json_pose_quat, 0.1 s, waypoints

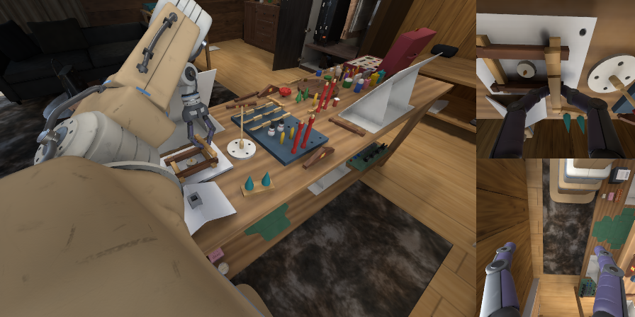R 367 -177 305, 0 0 -100, 0 100 0, 126, tips 0 -74 146, 0 74 147. L 273 571 86, 0 -33 -94, 100 4 -1, 12, tips 0 14 145, 0 -15 146. Base. Head 55 45. Camera 73 69 537, 40 58 -71, 82 -57 0
{"right": {"position": [0.367, -0.177, 0.305], "rotation": [0.001, 0.000, -1.000, 0.000], "gripper": 0.126, "thumb": [0.000, -0.074, 0.146], "index": [0.000, 0.074, 0.147]}, "left": {"position": [0.273, 0.571, 0.086], "rotation": [0.116, 0.683, 0.711, -0.121], "gripper": 0.012, "thumb": [0.000, 0.014, 0.145], "index": [0.000, -0.015, 0.146]}, "base": [0.000, 0.000, 0.000], "head": [0.961, 0.786]}

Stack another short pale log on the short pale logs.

{"right": {"position": [0.367, -0.177, 0.304], "rotation": [0.001, 0.000, -1.000, -0.001]}, "left": {"position": [0.271, 0.571, 0.069], "rotation": [0.121, 0.705, 0.688, -0.124], "gripper": 0.001, "thumb": [0.000, 0.001, 0.139], "index": [0.000, 0.007, 0.137]}, "head": [0.947, 0.785]}
